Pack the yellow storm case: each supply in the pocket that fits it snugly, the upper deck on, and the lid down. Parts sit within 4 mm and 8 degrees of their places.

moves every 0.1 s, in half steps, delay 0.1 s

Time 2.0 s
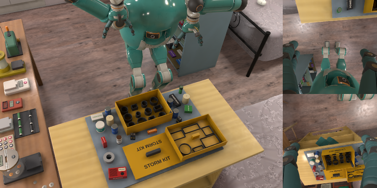C550 R472714526499600501596500527126t500425646i512574647m488574647e411681561 L561730527500600500403500474126t500575645i512426647m488426647e625687563

hold
R500494500 L500494500e501508492
R500480502e498484498 L500480502e500516480
R500464502e498470500 L500464502e497512476
R500454502498500500500e500460504 L500454500e493502477
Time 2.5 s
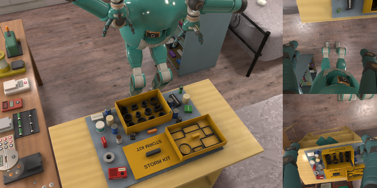C550 R472711527500600501596500527126t500425646i512574647m488574647e411679561 L561726527500600500403500474126t500575645i512426647m488426647e625689561

R500448500e503454506 L500450500e490496479
R500450500500500500500e505454506 L500452500e488490483
R500462498e503458506 L500462500e490490487
R500478498e498464502 L500478498e493498489
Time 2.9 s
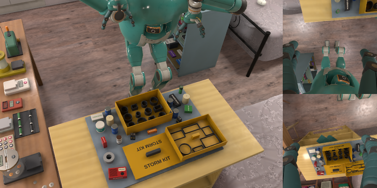C550 R472700527500600500596500527126t500425646i512574647m488574647e412669562 L561715527500600500403500474126t500575645i512426647m488426647e623688557

R500492498502500500500e498482498 L502494498e495508489
R500500498
hold
hold
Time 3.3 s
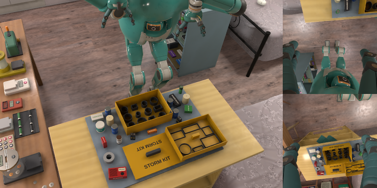C550 R472698526500600501596500527126t500425646i512574647m488574647e411665562 L562714526500600500403500474126t500575645i512426647m488426647e622689554

hold
hold
B502497501
B505493502
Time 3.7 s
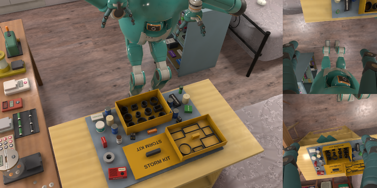C550 R472698526500600501596500527126t500425646i512574647m488574647e411665562 L562714527500600500403500474126t500575645i512426647m488426647e622689554

B509489502
B512484503
B515480505
B517477506
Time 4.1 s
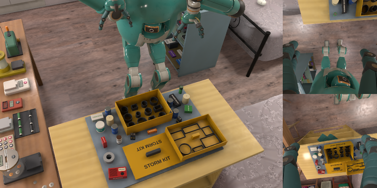C550 R469698520500600501596500528126t500425646i512574647m488574647e408665557 L558713521500600500404500473126t500575645i512426647m488426647e619689551

B520474506
B522471506
B524469507
B525466508
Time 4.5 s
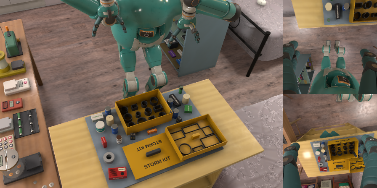C550 R462698508500600501596500530126t500425646i512574647m488574647e401665543 L551713510500600500404500471126t500575645i512426647m488426647e612689541

B526465509
B527464509
B528463508
B529463508
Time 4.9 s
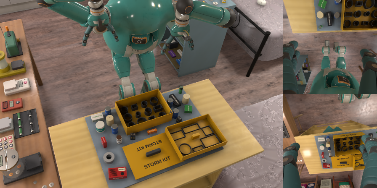C550 R453698490500600501595500532126t500425646i512574647m488574647e392665525 L542713495500600500405500469126t500575645i512426647m488426647e603689528

B528464509
B527464509
B526466508
B524468507
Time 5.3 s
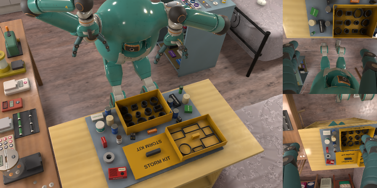C550 R444698472500600501594500535126t500425646i512574647m488574647e382665505 L534713480500600500406500466126t500575645i512426647m488426647e593689514

B522470507
B520473507
B518476506
B516479505
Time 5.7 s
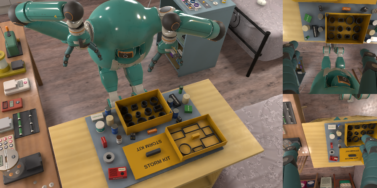C550 R438698458500600501593500537126t500425646i512574647m488574647e375665489 L527713467500600500407500464126t500575645i512426647m488426647e585689503

B513483504
B510488503
B506492502
B503496501
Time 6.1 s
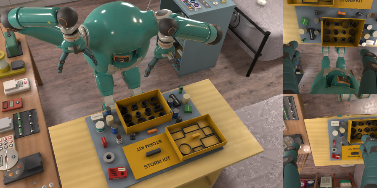C550 R434698450500600501593500538126t500425646i512574647m488574647e370665478 L523714460500600500407500463126t500575645i512426647m488426647e581689495

hold
hold
hold
hold
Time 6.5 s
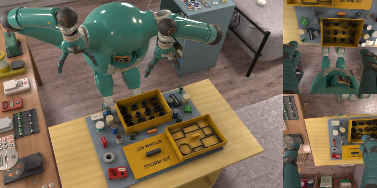C550 R434698450500600501593500538126t500425646i512574647m488574647e370665478 L523713460500600500407500463126t500575645i512426647m488426647e581689495

hold
E510503
E534509
E562517
E579522
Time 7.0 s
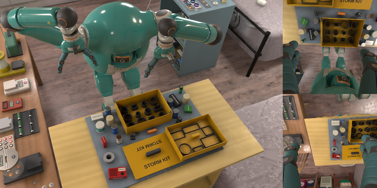C550 R434698450500600501593500538126t500425646i512574647m488574647e370665478 L523713460500600500407500463126t500575645i512426647m488426647e581689495

E575521
E551514
hold
hold
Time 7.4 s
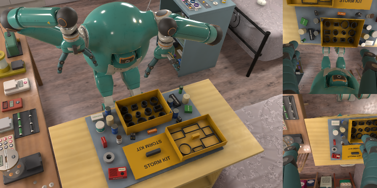C550 R434698450500600501593500538126t500425646i512574647m488574647e370665478 L523713460500600500407500463126t500575645i512426647m488426647e581689495

hold
hold
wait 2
L522498498491500496500e521488524
L548498498480502492500e537478546
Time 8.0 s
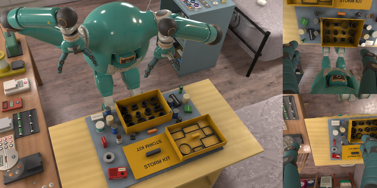C550 R434698450500600501593500538126t500425646i512574647m488574647e370665478 L523713460500600500407500463126t500575645i512426647m488426647e581689495

L565498499475502492500e551474566
L574500498475502492500e552474578
L579500498476502490500e550478583
L581502497476502490500e546486584
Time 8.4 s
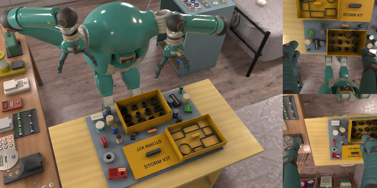C550 R434698450500600501593500538126t500425646i512574647m488574647e370665478 L539713459507598481406499465126t500575645i512426647m488426647e593683513

L580506496478502491500e544500578
L577512497478502491500
L562520497476502490500
L542524498478500491500
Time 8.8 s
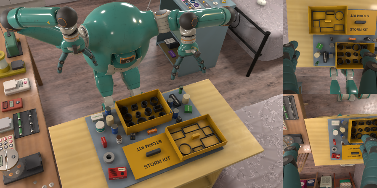C550 R434698450500600501593500538126t500425646i512574647m488574647e370665478 L556715458513592464406500466126t500575645i512426647m488426647e602685529

L520514499487500495500
L504504500
hold
hold
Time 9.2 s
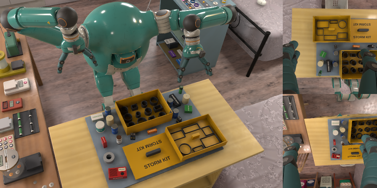C550 R434698450500600501593500538126t500425646i512574647m488574647e370665478 L560718457515588456406500467126t500575645i512426647m488426647e604686532

hold
hold
R496500498501502498500
R493500495501504498500
R490502494500504496500e488508504
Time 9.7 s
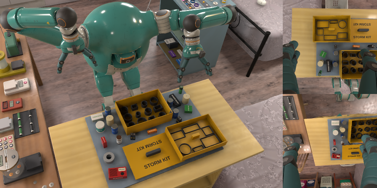C550 R434698449500600501593499537126t500425646i512574647m488574647e370665478 L560718457515589456406500467126t500575645i512426647m488426647e604686532

R486502492500506494500e483512504
R484502491501508492500e481516503
R482504491501508492500e480520502
R481506488502510490500e478524500
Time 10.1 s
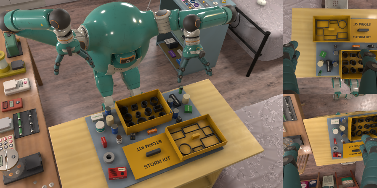C550 R430699447506600501595493531126t500425646i512574647m488574647e365669479 L560718457515589456406500467126t500575645i512426647m488426647e604686532

R479508487505510489500e477528497
R482512486505508489500e476530495
R485514485505508489500e478534491
R487516484505508487500e479538487
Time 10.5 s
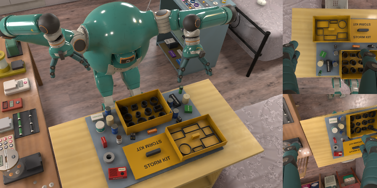C550 R427701444515599504596484524126t500425646i512574647m488574647e360676477 L560718457515588456406500467126t500575645i512426647m488426647e604686532

R492520484507508488500e483540484
R496522483509506489500e487540479
R502524484509504489500e491542475
R511524485509500489500e494540472
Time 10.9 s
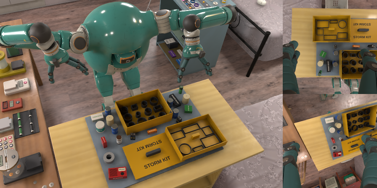C550 R426705441524597509595475519126t500425646i512574647m488574647e358683474 L560718457515589456406500467126t500575645i512426647m488426647e604686532

R519526486511498489500e500540468
R527526487510498491500e510536461
R532526490509496495500e515532459
R540522493508492497500e523526455
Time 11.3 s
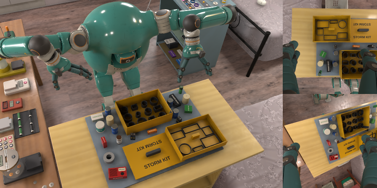C550 R432711438531593517592466518126t500425646i512574647m488574647e359693464 L560718457515589456406500467126t500575645i512426647m488426647e604686532

R545520497509490499500e527520455
R548518500506490500500e533512455 L500500500498500499500
R551514502506490502500e537506457
R552512504504488506500e541498458
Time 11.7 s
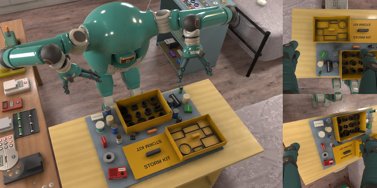C550 R441715438530592524591465523126t500425646i512574647m488574647e364696456 L560718457516588455406500467126t500575645i512426647m488426647e604686532

R551510508501488507500e544492462
R549508512499488508500e543484468
R547508513497490512500e546478471
R545504512495490513500e547472476
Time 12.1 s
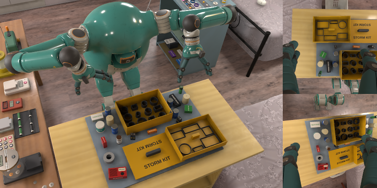C550 R451717440521594527591471531126t500425646i512574647m488574647e374694448 L560718457516588455406500467126t500575645i512426647m488426647e604686532

R540504512495490513500e544468481
R534502512493492512500e540468486
R530500512493494512500e539468490
R526500511493494512500e535470493 L500500500
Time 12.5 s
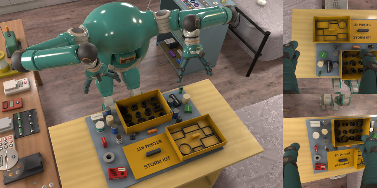C550 R460718443508597523591483539126t500425646i512574647m488574647e386686443 L560718457516588455406500467126t500575645i512426647m488426647e604686532

R522500509491496511500e531468498
R516500509491496511500e529472499
R512498507492496510500e525472502
R511498505494498508500e520474504
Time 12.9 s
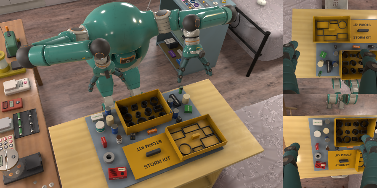C550 R464718444500598517590493542126t500425646i512574647m488574647e392681442 L560718457516588455406500467126t500575645i512426647m488426647e604686532

R509498504495500507500e518480503
R506500502495500507500e512486503
R504500502496500505500e508490501
Re504494502
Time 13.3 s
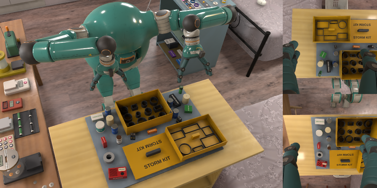C550 R465718445494599513590499543126t500425646i512574647m488574647e396676443 L560718457516588455406500467126t500575645i512426647m488426647e604686532

hold
hold
hold
R480508490496500498500t500508500i500492500m500492500 L493520506503488508500t500492500i500508500m500508500
R459518479494500498500t500512500i500488500m500488500 L487542512507478514500t500488500i500512500m500512500
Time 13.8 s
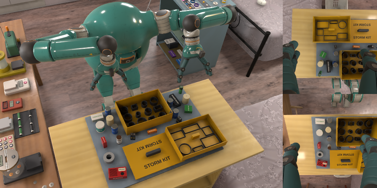C550 R465718445494599513590500543126t500425646i512574647m488574647e396675443 L560718457516588455406500467126t500575645i512426647m488426647e604686532

R441526469494500498500t500511500i500489500m500489500 L481550514508474516500t500489500i500511500m500511500
R429532462494500498500t500509499i500490499m500490499 L479550513508472516500t500491500i500511500m500511500
R423536460494500498500t500507500i500489500m500489500 L481552514508470516500t500493500i500511500m500511500
R423536460496500498500t500506500i500489500m500489500 L481552514508470516500t500494500i500511500m500511500
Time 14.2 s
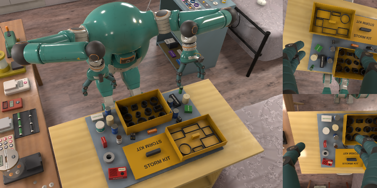C550 R454723439496600509590500543104t500438646i512560647m488560647e384681446 L556728460513592463414492449105t500562646i512440647m488440647e604689530

R425536461496500498500t500506500i500488500m500488500 L484550513509470515500t500494500i500511500m500511500e501508492
R426536459494500498500t500507500i500489500m500489500 L484550513509468515500t500494500i500511500m500511500
R426538459494500498500t500507500i500489500m500489500 L481550514508468512500t500493500i500511500m500511500
R425540461494500500500t500508500i500488500m500488500 L481552514508468512500t500492500i500511500m500511500
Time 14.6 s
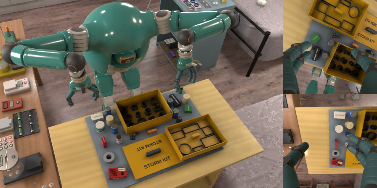C550 R435732428498600505590499543080t500447646i512544647m488544647e367688456 L552741464509596474433486427081t500553646i512455647m488455647e604692527

R427544461494500500500t500509500i500488500m500488500 L484552513510468513500t500491500i500512500m500512500
R433544464494500498500t500509500i500488500m500488500 L484552513511468511500t500491500i500512500m500512500
R449540472494500498500t500509500i500488500m500488500 L484552513511466511500t500491500i500511500m500512500
R466534482494500498500t500511500i500494500m500494500 L484550513509466510500t500491500i500506500m500506500
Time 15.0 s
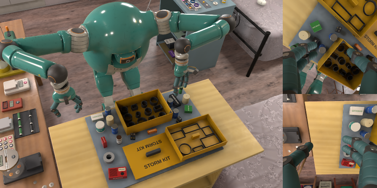C550 R420742420500600501591499542056t500458646i512531647m488531647e359692464 L548752467506598483454488412057t500543646i512469647m488469647e604697523

R484520491t500512500i500494500m500494500 L484552513510468508500t500489500i500505500m500504500
Rt500512500 L484554513511468509500t500488500e496516483
Rt500503499i500496499m500496499 L485552511510466506500t500493498i500507498m500507498
Rt500511496i500490497m500490497 L487550510510466506500t500497500i500501500m500501500
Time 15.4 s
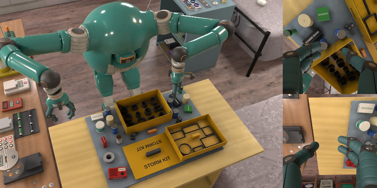C550 R417745418501600499590499543035t500471646i512524647m488524647e358692465 L544764471503600492479493403038t500530646i512475647m488474647e603701519

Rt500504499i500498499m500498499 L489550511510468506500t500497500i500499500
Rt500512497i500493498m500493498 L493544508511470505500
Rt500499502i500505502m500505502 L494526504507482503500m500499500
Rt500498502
